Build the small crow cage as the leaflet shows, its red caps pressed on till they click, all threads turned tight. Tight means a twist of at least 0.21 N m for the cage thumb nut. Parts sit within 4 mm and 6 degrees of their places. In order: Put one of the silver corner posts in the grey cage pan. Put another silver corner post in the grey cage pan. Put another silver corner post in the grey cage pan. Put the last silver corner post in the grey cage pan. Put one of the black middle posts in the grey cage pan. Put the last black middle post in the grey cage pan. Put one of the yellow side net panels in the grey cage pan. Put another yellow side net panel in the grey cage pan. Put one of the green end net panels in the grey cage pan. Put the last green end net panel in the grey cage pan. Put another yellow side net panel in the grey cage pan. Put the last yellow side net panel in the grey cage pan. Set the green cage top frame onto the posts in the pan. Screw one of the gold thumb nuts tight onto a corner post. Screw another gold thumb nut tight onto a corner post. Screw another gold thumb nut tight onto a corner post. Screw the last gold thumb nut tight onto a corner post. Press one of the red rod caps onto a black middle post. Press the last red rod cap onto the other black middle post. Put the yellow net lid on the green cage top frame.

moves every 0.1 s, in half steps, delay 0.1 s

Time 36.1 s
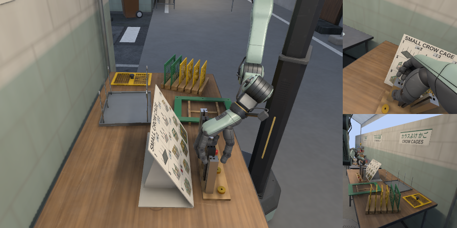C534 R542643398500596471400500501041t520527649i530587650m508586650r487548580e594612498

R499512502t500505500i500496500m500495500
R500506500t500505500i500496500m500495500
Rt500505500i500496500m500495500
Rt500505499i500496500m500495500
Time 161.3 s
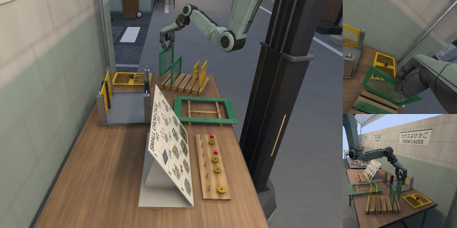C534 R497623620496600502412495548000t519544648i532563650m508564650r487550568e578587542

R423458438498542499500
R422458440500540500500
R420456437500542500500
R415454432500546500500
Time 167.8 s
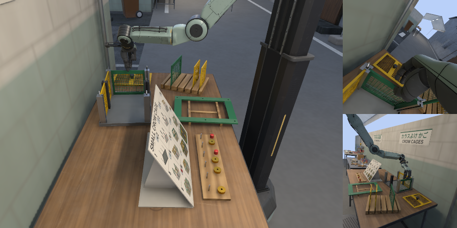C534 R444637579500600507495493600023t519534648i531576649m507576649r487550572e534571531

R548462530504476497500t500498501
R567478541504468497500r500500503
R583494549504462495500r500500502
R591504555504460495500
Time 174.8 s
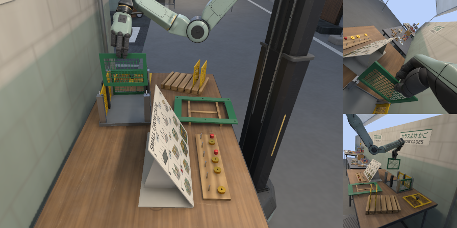C534 R451595506482598495505496400000t520546648i531565650m507565649r487551567e535572529

R495510493
R500504500
hold
hold
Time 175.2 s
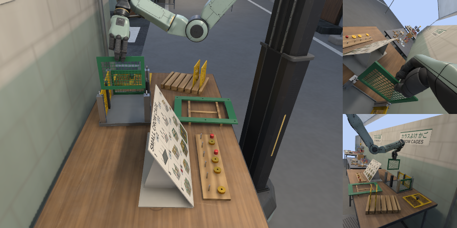C534 R450597504481598493508495400000t520546648i531565650m507565649r487551567e533571528

hold
hold
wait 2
R497506496
R494514495
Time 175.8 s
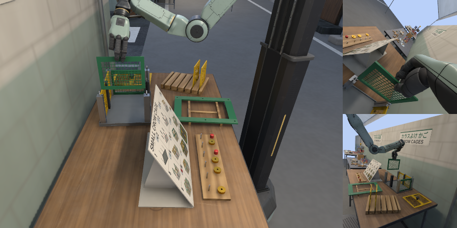C534 R450597503481598493508495400000t520546648i531565650m507565649r487551567e533571528

R495520496
R499522497
R503524499
R502524501
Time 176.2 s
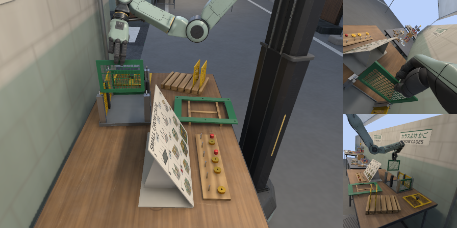C534 R449601503481598493508495400000t520546648i531565650m507565649r487551567e534571528

R500520500
R500516500
R500514500
R500512500
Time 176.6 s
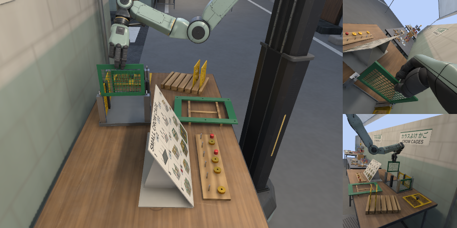C534 R449606503481598493508495400000t520546648i531565650m507565649r487551567e535572528

R500506500
hold
R500500500
hold
hold
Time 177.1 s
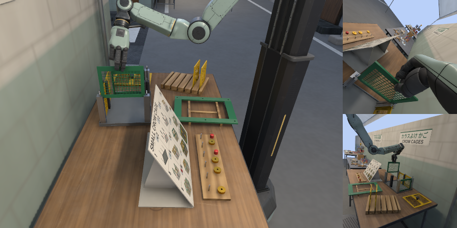C534 R449608503481598493508495400000t520546648i531565650m507565649r487551567e535572528

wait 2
R502504501
R502512501499502502500
R502530501
R502546501
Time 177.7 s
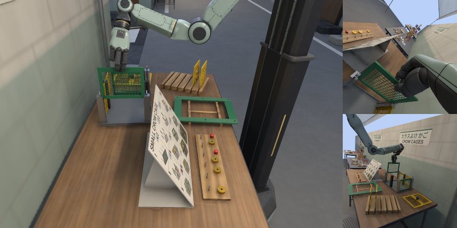C534 R449610503480598493507495400000t520546648i531565650m507565649r487551567e536573528

R501560503t502523491i497487495r500501500
R501570503
R500578500
R500578500
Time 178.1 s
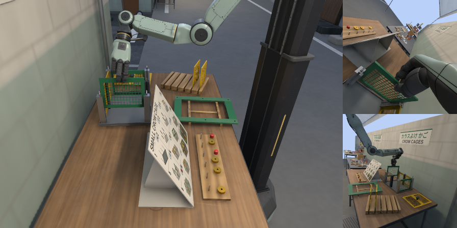C534 R449624503480598493507494400000t519545648i531564650m507565649r487552567e538574527

R502574501
R502568501
R500554500
R500538500
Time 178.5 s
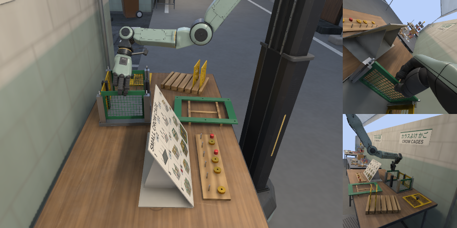C534 R449640503480598493507494400000t519545648i531564650m507565649r487552567e538574528

R500522500
R500512500
hold
hold
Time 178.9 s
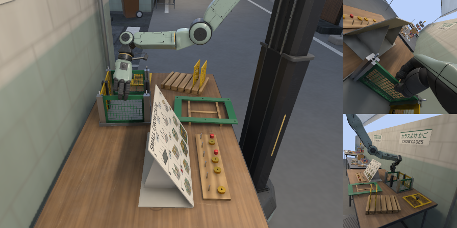C534 R449645503480598493507494400000t519545648i531564650m507565649r487552567e537574528

R500500500t502518494i497491496m500492496
Rt501506498i499497499m500497499
Rt500499500i501500500m500501500
Ri501501500
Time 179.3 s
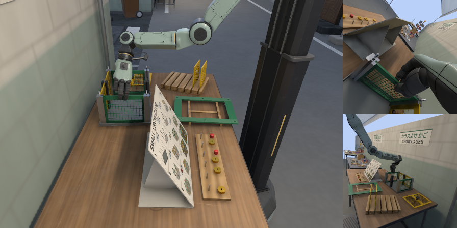C534 R449645503480598493507495400002t519544648i531565650m508565650r487552567e537574528

Rm500501500
R500498500t500500499i499501500m500501500
R500488500t500497500i500503500m500503500
R502474501t500493500i500510500m500508500r500498503
R505454504500502500500t500489500i500512500m500510500r500497507
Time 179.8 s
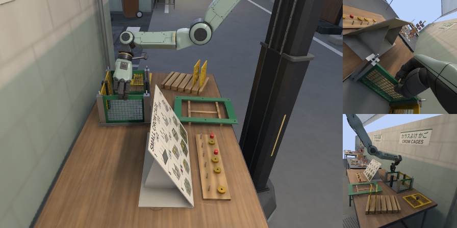C534 R449644503480598493507495400006t519543648i531567650m507568650r487552567e538574528

R510442512498506499500t500489500i499512500m500511500r500497508
R527448531497516496500t500493500r500498507
R548462552495526496500t500498500m501504500r500500506
R569480573494536495500r500500504
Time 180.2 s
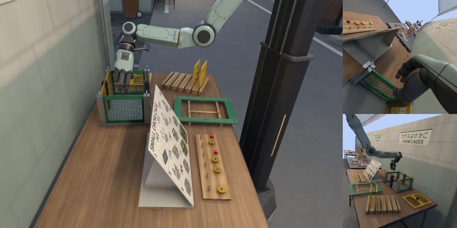C534 R452633507480598494501494400030t519531648i531581650m507580650r487548575e543577528

R581494590493546492500
R587502596493550492500
R588504598493550492500
R588506598495550491500
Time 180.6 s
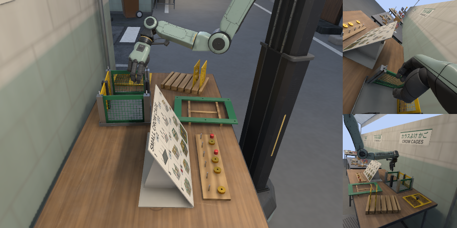C534 R469630525482598494469489406032t519531648i531582650m508581650r487548579e564586531

R588506598495552491500
R588504598495552491500
R588504598497552492500
R588504598499550493500
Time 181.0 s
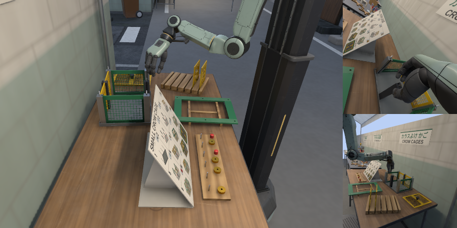C534 R488631547486599496435487425031t519531648i531582650m508581650r487548579e583590528

R588504598496550494500
R588504598497552492500
R588504598499552493500
R588506598499552493500
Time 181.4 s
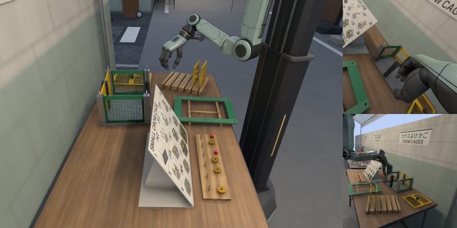C534 R508631568488599497411488456031t519531648i531582650m508581650r487548579e592590522

R588506598499552493500
R587504600501552494500
R587504600501550494500
R585504595499550493500
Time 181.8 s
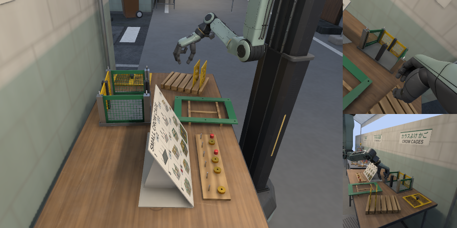C534 R527632590491600499401491493031t519531648i531582650m508581650r487548579e594590519

R579506589501548494500
R564512573503538495500
R546518551501528494500
R526518528502516496500
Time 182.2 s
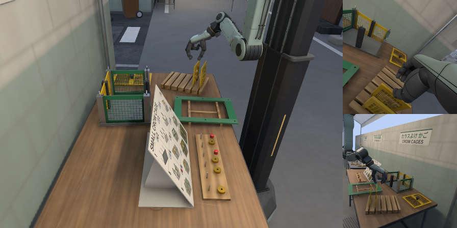C534 R544633608494600501404494527031t519531648i531582650m508581650r487548579e593590521

R510514512
hold
R500504500501500498500
hold
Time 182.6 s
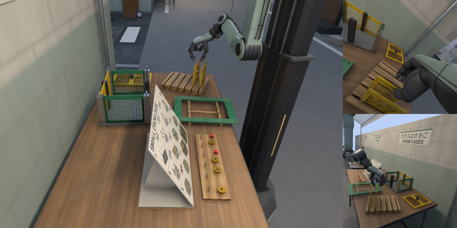C534 R547636612495600502406495533031t519531648i531582650m508581650r487548579e593590522

hold
hold
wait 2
R500504500t500502500i500497500m500497500
R500512500t500504500i500495500m500495500
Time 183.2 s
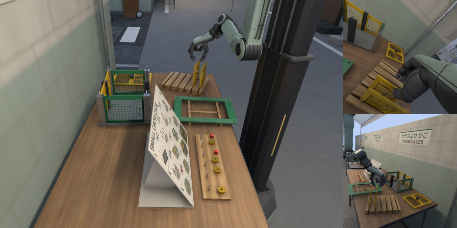C534 R547636612496600502406495533031t519531648i531581650m508581650r487548579e593590522

R501522498
R501530498t500503501i500495500m500495500
R501528498t500503500i500495500m500495500
R500522500t500503500i500495500m500495500
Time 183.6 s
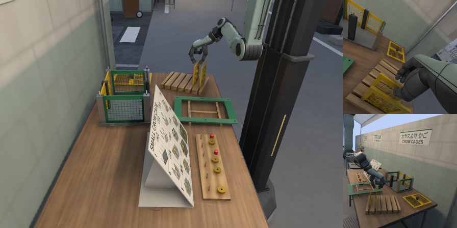C534 R547641612496600502406495533021t519535649i531575650m508575650r487548579e593590521

R500512500t500504500i500495500m500495500
Rt500504500i500495500m500495500
Rt500504500i500495500m500495500
Rt500504500i500494500m500495500
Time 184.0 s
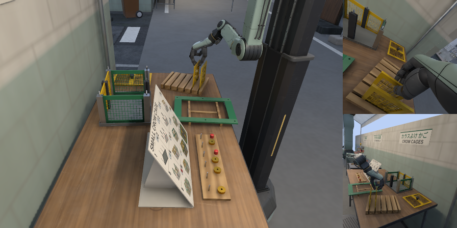C534 R547644612496600502406495533010t519539649i531569650m508569650r487548579e593590521

Rt500504500i500494500m500495500
Rt500504500i500495500m500495500
Rt500504499i500498499m499498499
Rt501514495i498494497m499495497r500500498
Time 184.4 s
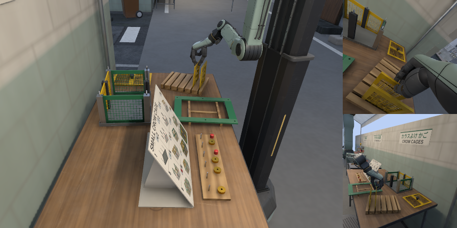C534 R547644612496600502406495533003t519542649i531564651m509564650r487548579e593590521

Rt503523491i497490495m499491494r500500496
Rt503524490i497488495m499489494
Rt503524491i498487495m499488494r500500496
R500496500t503523491r500500497
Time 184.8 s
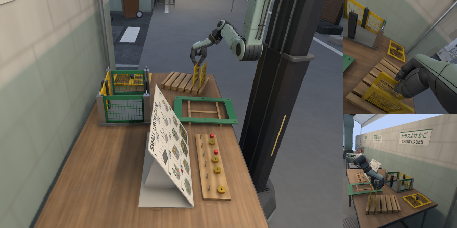C534 R547644612496600502406495533000t519544648i530564650m508564649r487548576e593590521

R500482500r500500497
R500464500i496488495r500501497
R497442496
R488430492r500501497
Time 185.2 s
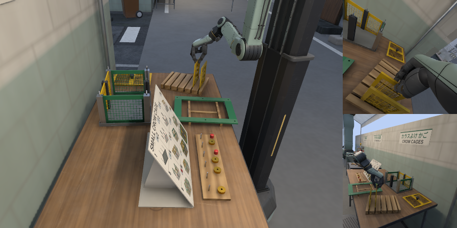C534 R547638612496600502406495533000t520544648i531563650m509563649r487549572e593590521

R469428481498496499500
R449436467498490499500r500501497
R428446452500486500500
R411452441499484502500
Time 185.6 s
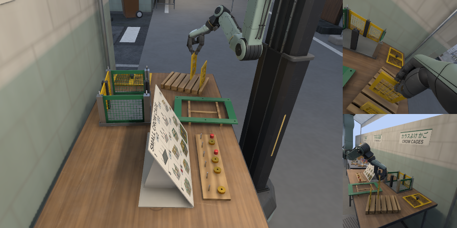C534 R539623606496600502404496529000t520544648i530563650m509563649r487550568e593590522

R403454433499484502500r500501499
R402456432499484502500
R401456434499484502500
R400456436499484502500
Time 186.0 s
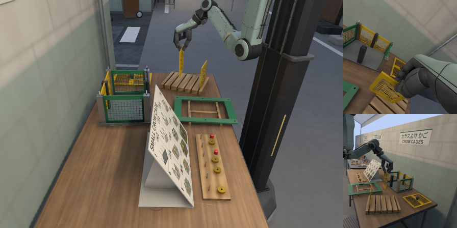C534 R518613592496600502402496517000t520544648i530563650m509563649r487551567e592590523

R403458435497484501500
R401456434498484504500
R401456434498484504500
R403456435499484502500
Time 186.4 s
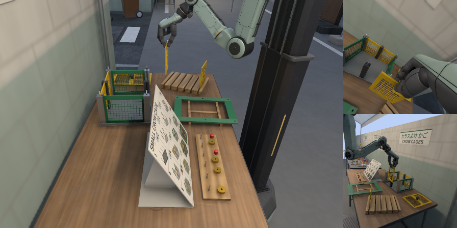C534 R496604577496600501400496505000t520544648i530563650m509563649r487551567e585590529

R407460439499484502500
R416468444497486501500
R434482457497490501500
R458494473499492502500
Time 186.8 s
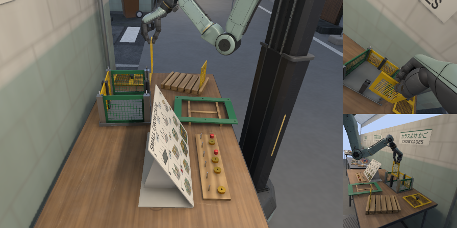C534 R477596564496600500400496495000t520544648i530563650m509563649r487551567e572587534

R479502488
R493506497
R500506500
R502504501499500502500
